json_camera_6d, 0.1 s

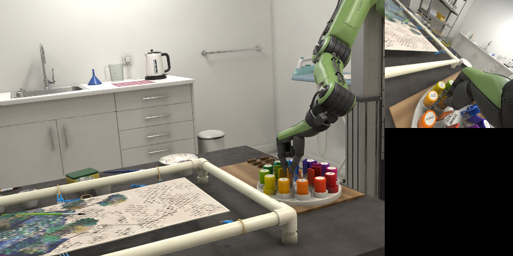R 256 106 1148, -1 97 23, -77 -16 62, 0, tips 15 40 125, 16 54 126, 7 45 66, -10 42 58. Base. Camera 450, -7 -98 -21
{"arm": {"position": [0.256, 0.106, 1.148], "rotation": [-0.640, 0.171, -0.749, -0.768, -0.161, 0.620], "gripper": 0.000, "thumb": [0.015, 0.040, 0.125], "index": [0.016, 0.054, 0.126], "middle": [0.007, 0.045, 0.066], "ring": [-0.010, 0.042, 0.058]}, "base": [0.000, 0.000, 0.000]}

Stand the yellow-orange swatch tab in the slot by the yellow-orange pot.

{"arm": {"position": [0.257, 0.107, 1.149], "rotation": [-0.640, 0.171, -0.749, -0.768, -0.161, 0.620], "gripper": 0.000, "thumb": [0.017, 0.047, 0.122], "index": [0.017, 0.046, 0.123], "middle": [0.007, 0.045, 0.066], "ring": [-0.010, 0.042, 0.058]}, "base": [0.000, 0.000, 0.000]}
